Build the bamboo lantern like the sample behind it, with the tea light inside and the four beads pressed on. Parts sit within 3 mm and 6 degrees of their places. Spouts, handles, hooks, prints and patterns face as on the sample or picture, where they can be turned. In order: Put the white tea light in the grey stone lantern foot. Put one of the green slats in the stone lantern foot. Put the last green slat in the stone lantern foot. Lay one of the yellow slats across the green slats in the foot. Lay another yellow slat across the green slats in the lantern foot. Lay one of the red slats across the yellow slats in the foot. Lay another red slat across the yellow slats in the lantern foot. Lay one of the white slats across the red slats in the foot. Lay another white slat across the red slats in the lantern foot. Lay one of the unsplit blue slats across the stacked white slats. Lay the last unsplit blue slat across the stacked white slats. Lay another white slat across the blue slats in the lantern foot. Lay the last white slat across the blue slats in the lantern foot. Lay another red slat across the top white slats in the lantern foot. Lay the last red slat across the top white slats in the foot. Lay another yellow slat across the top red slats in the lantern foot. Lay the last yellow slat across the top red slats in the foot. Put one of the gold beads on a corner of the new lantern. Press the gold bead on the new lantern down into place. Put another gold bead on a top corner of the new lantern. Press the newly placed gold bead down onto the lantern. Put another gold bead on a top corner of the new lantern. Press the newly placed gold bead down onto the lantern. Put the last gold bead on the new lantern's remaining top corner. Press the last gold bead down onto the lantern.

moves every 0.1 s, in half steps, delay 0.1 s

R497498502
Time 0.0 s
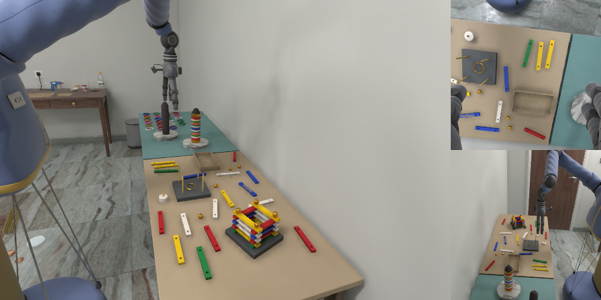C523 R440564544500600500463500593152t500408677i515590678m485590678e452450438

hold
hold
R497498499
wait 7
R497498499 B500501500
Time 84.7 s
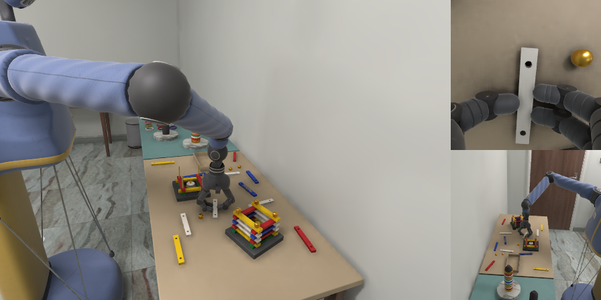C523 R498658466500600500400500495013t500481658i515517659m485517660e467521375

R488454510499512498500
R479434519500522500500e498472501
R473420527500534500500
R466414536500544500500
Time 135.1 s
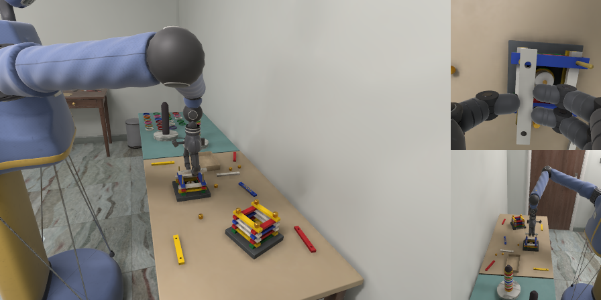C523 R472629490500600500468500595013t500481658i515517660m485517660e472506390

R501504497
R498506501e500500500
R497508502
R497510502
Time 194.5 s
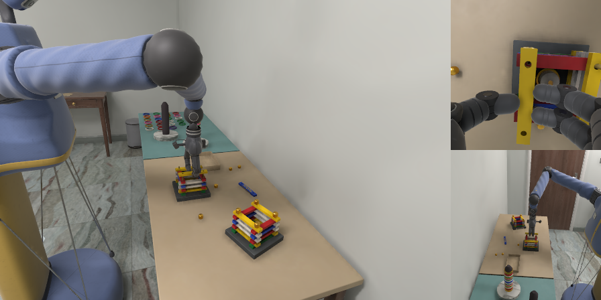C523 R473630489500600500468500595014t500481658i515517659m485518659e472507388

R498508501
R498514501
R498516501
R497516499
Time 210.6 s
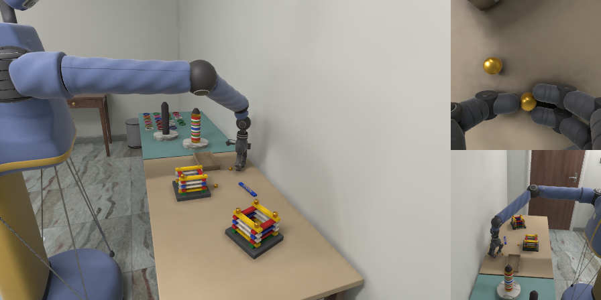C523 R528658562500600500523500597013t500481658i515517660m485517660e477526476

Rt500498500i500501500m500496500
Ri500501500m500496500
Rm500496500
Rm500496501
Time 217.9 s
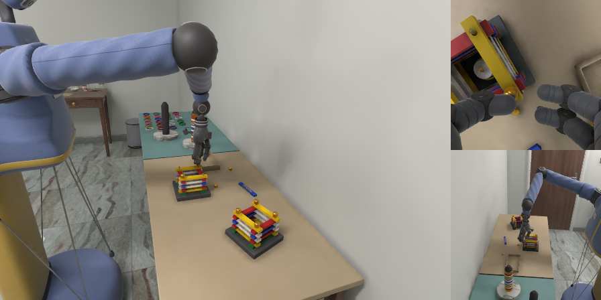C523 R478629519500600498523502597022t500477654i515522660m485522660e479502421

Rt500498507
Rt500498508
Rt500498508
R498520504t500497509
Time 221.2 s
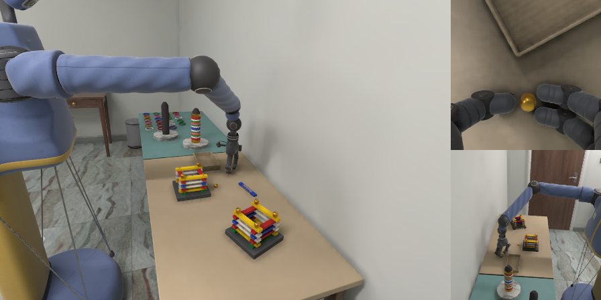C523 R516658554500600500523500597022t500477658i515522660m485521660e480522463

Rt500503500i500495500m500495500
Rt500503500i500495500
Rt500503500i500495500m500496500
Rt500500501i500499500m500496500
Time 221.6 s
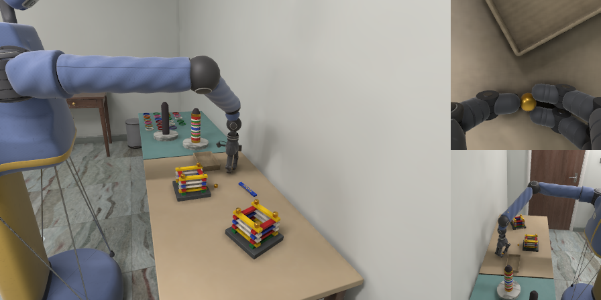C523 R516658554500600500523500597011t500482658i515515660m485515660e480522463

Rt500498500i500501500m500496500
Rm500495500
Rt500502499i500498499m500500499
Rt500505498i500496499m500499499
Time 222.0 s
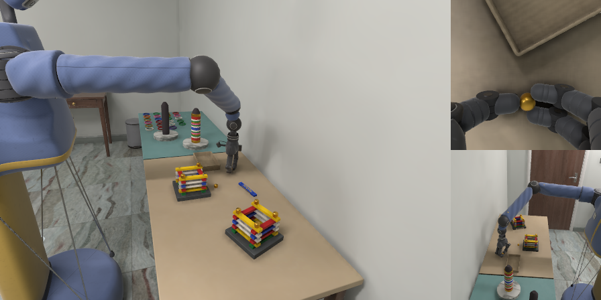C523 R516658554500600500523500597009t500481659i515515660m485512660e480522463

Rt500504499i500497499m500500499
Rt500503499i500497499
Rm500499499
Rt500503499m500498499
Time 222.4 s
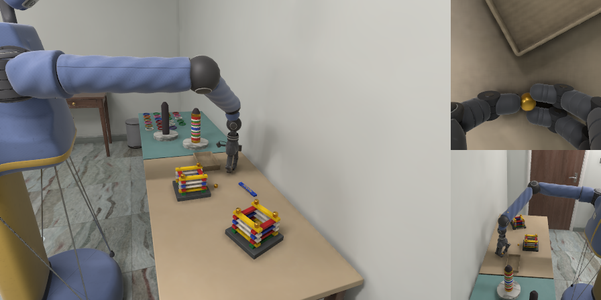C523 R516658554500600500523500597007t500483658i515514660m485512659e480522463

Ri500496499
hold
Rt500503499
Rt500504498m500498499
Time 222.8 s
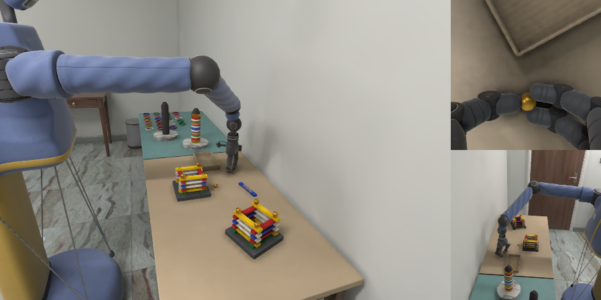C523 R516658554500600500523500597007t500483658i515514660m485512659e480522463

R497488499
R496476493
R486458471i500495498
R473446444m500497499
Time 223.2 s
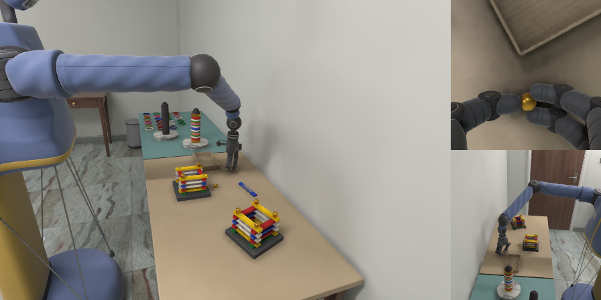C523 R516655553500600500523500597006t500484658i515514660m485512659e480521462

R461438415e507456405
R452438397t500504498e503454388
R449440390e498460384
R449440390e492460386
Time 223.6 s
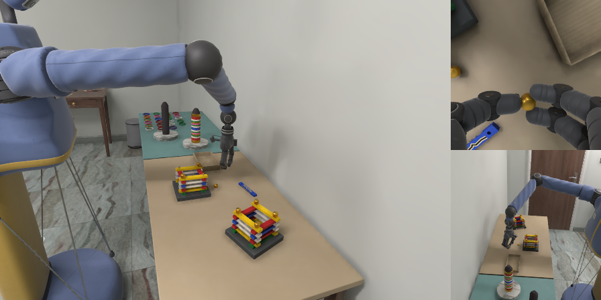C523 R507642534501600500523500597006t500484658i515514660m485511659e481511442

R451440391e487462384
R449440390e481466379
R450446387e476472382
R451458391e473482389
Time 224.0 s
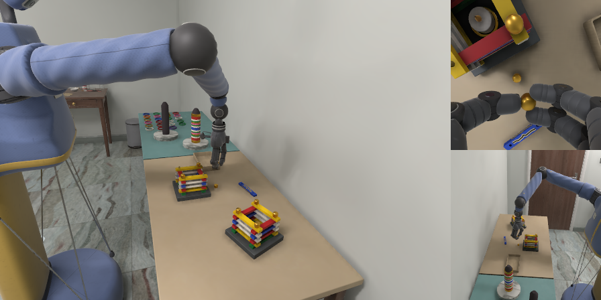C523 R495629507501600501523499597006t500484658i515514660m485511659e477500409

R460480414e477494414
R472502442e486504445
R484508472
R495502492
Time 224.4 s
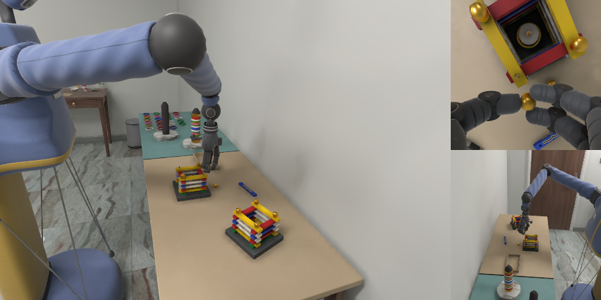C523 R489627494500600500523500597006t500484658i515514660m485511659e473499396

hold
hold
hold
Ri500495497
R487500499
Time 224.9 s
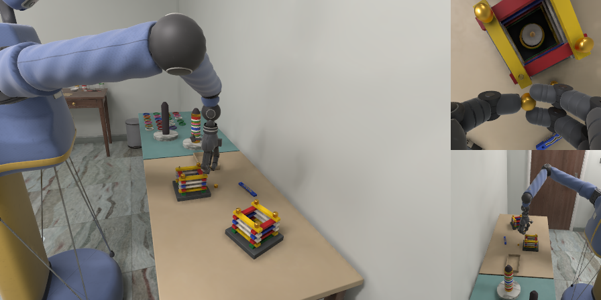C523 R489627493500600500523500597006t500484658i515514660m485511659e473499395

R471504495
R465504494
R473504496
R483506497
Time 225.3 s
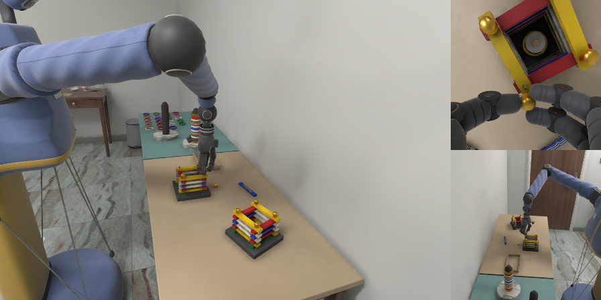C523 R484628492500600500523500597006t500484658i515513660m485511659e473501394

R492506498
R497506502
R498506501
R498508501
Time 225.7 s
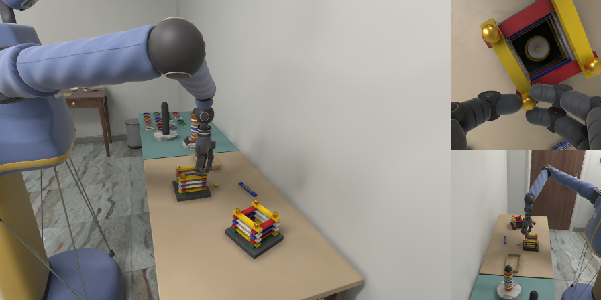C523 R483630492500600500523501597006t500484658i515513660m485511659e473502394

R498508501
R498506501
hold
hold
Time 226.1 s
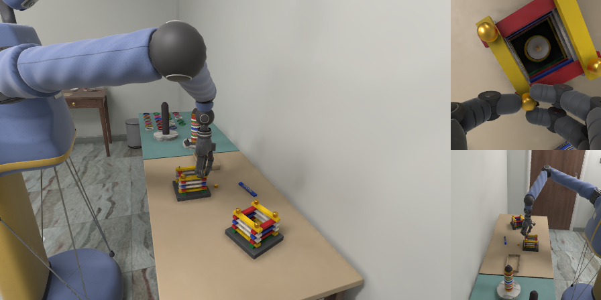C523 R483632492500600499523501597006t500484658i515513660m485511659e473503394

hold
Rt500502499i500497499m500499500
Rt500500499i500499500m500499500
Rt500498500i500501500m500502500
Rt500497500i500503500m500503500
R496498501t500496500i500504500m500505500
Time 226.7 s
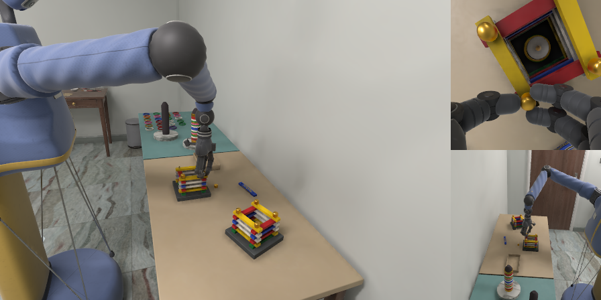C523 R483632492500600500523501597008t500482658i515514660m485511659e473503394

Rt500494500i500507500m500510500
Rt500496500i500506500m500509500
hold
Rm500502501
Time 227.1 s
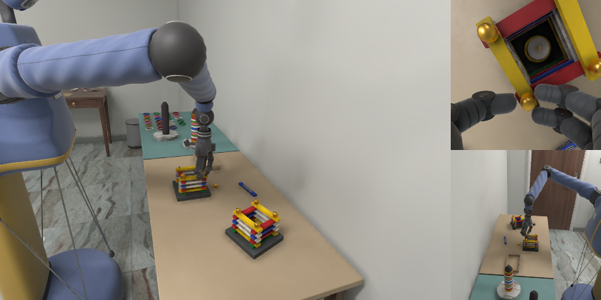C523 R483632492500600500523501597022t500477658i515521660m485521659e473503394

hold
R498488501
R498474501e496486493
R500466507e496480498
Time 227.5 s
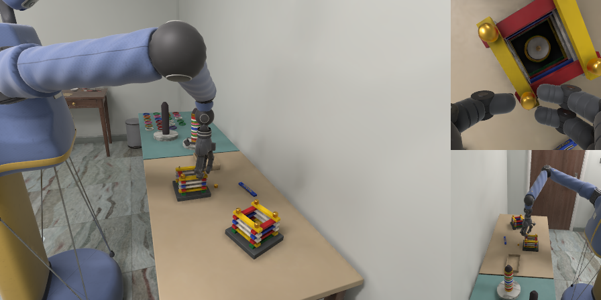C523 R483631492500600500523501597023t500476658i515522660m485522660e473503394

R501470521
R504486528
R505500530
R503510522
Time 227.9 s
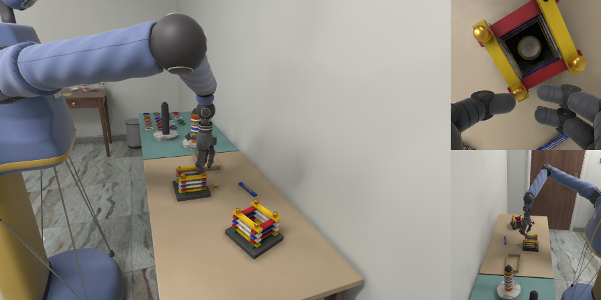C523 R484627496500600500524501597023t500476658i515522660m485522660e473499397

R499512510
R498512501
R497516499t500500502
R498520501
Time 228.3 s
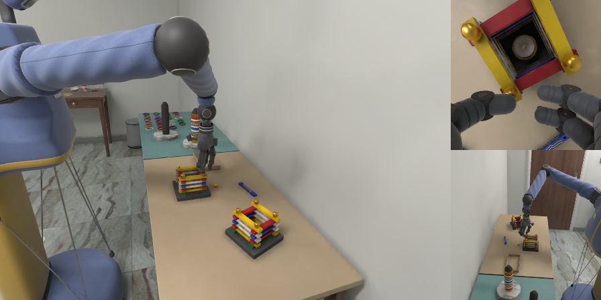C523 R485629498500600499524501597022t500477656i515522660m485522660e474500400

R498524504t500499504
R498526504
Rt500499506
Rt500498507
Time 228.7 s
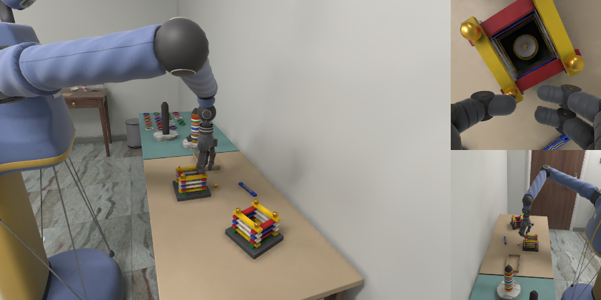C523 R485630498500600498524502597022t500477654i515522660m485522660e475501401

Rt500498508
Rt500498509
R498512504
R499490506t500498510e495494484
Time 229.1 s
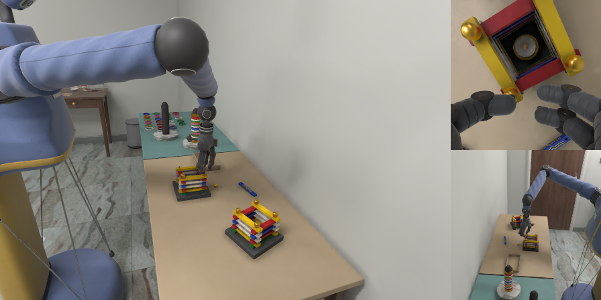C523 R485629498499600497524503597022t500477655i515522660m485522660e475501402

R513484516504490499500t500497509
R539490534504476499500
R550522544503472498500t500499502
R543564541502474499500t500501496e518534550
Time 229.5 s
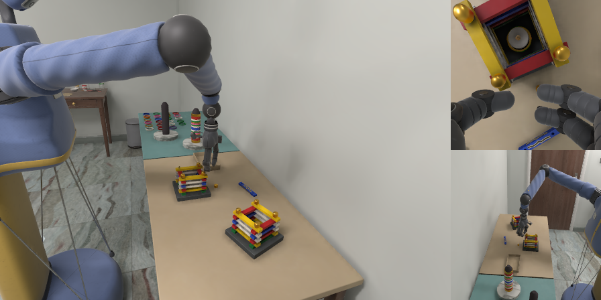C523 R491628503499600499513501599025t500474665i515522660m485522660e475499404

R530580528502482499500t500502494e517542544
R519566518502488499500
R508540509t500501497
R501516504501496497500
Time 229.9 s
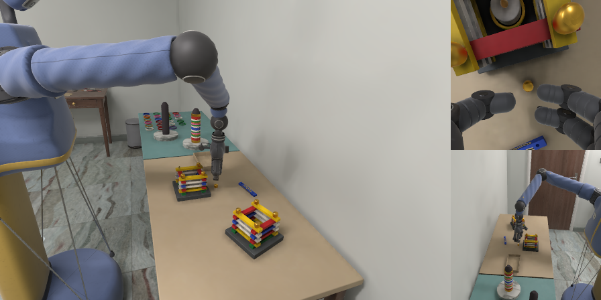C523 R497643508499600499501501600023t500476659i515522660m485522660e479506414

R498502501501498497500
hold
hold
hold
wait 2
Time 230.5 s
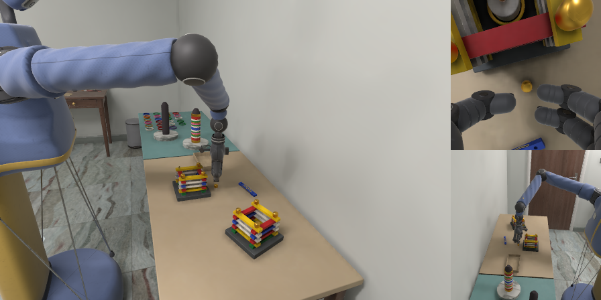C523 R498644509500600500500500600023t500477659i515522660m485522660e479508415

hold
R497518499
R499538498
R499552498
R497552499
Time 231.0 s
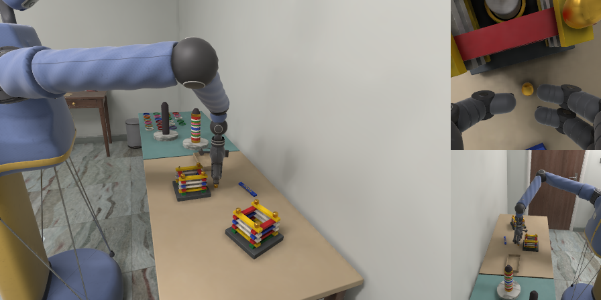C523 R498649508500600500500500600023t500477659i515522660m485522660e479511415

R497542499e504528507
R497524499e503516508
hold
R496500501
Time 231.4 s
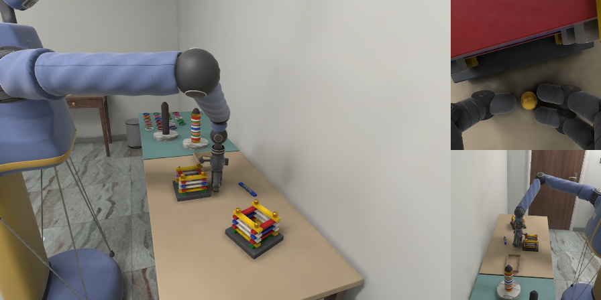C523 R498658508500600499500501600022t500477659i515522660m485522660e480516417

hold
hold
Rt500504500i500495500m500495500
hold
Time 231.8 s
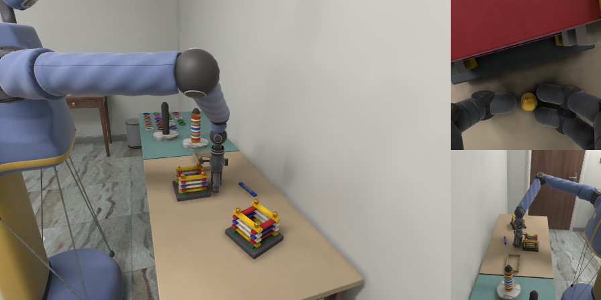C523 R498658508500600500500500600022t500477658i515522660m485522660e480516417

Rt500504500
Rt500503500i500496500m500496500
Rt500503501i500496501m500496501
Ri500496501m500496501
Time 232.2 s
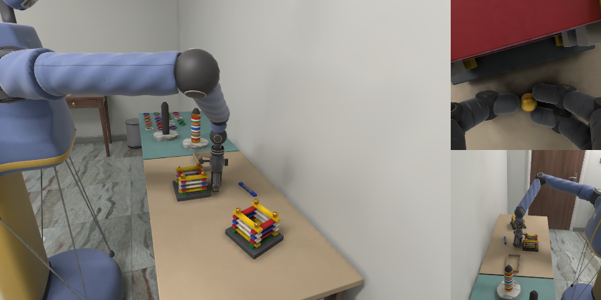C523 R498658508500600500500500600012t500481658i515516659m485516660e480516417

Rt500503500i500496500m500496500
Rt500499500i500500499m500495500
Rt500500499i500499499m500499499
R498500501t500502499i500498499m500499499
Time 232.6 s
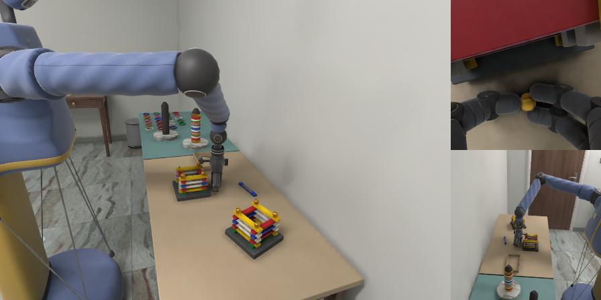C523 R498658508500600500500500600008t500482658i515514660m485512660e480516417

Rt500505498i500496499m500499499
Rm500498499
Rm500497499
Ri500496499
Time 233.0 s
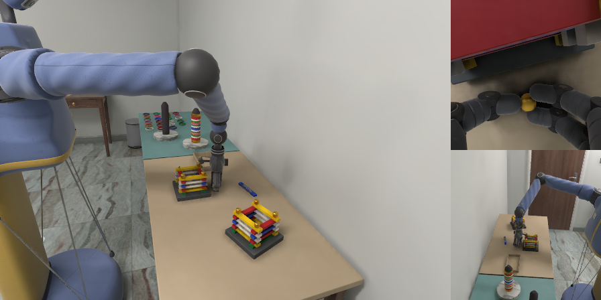C523 R498658508500600500500500600006t500484658i515513660m485512659e480516417

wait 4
R497494499
R497484499
R494462502
R488434503500496500500
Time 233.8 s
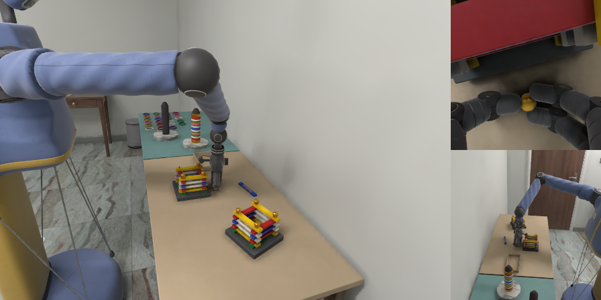C523 R498656508500600500500500600006t500484658i515513660m485512659e480515416

R479410501500494500500e490446485
R471392503500490500500e487436484
R459390503498486501500e486436485
R446398504498480501500e486442485
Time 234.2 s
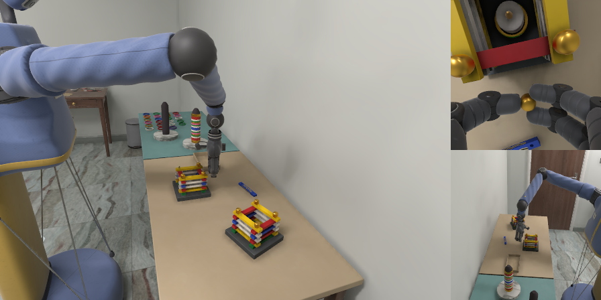C523 R493636508500600500494500600006t500484658i515513660m485512659e478504412

R425428506498474501500e488456493
R407464508498466501500e495476503
R396492508498462501500e500492512
R396502508498462501500e504498517
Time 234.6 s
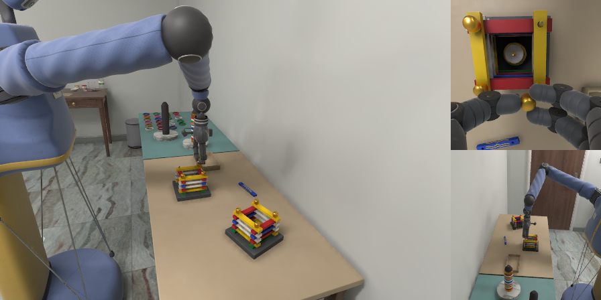C523 R476624510501600500473500596006t500484658i515513660m485512659e476494411

R409508507499468503500e504500517
R435514507501476502500
R462512504501486502500
R484506501
